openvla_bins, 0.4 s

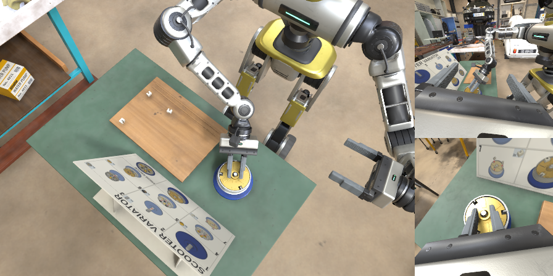R 85 110 976, -7 95 32, -100 -7 1, 25. L 317 50 744, -83 -50 26, 54 -60 59, 110. Base. Camera 1002, 3 -39 -92

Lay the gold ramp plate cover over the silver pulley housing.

128 128 128 128 128 128 89 128 128 128 128 128 128 255 128 128 128
